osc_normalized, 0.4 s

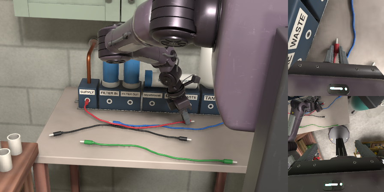R 374 44 588, 0 0 -100, 0 -100 0, 110. L 565 173 17, 16 -35 -92, -91 -41 0, 14. Base. Camera -613 203 686, 89 10 -44, 14 -99 4

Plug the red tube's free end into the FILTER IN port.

[0.000, 0.000, 0.000, 0.000, 0.000, 0.000, -1.00, 0.002, 0.003, 0.043, -0.003, 0.004, 0.027, 1.00, 0.000, 0.000, 0.000]
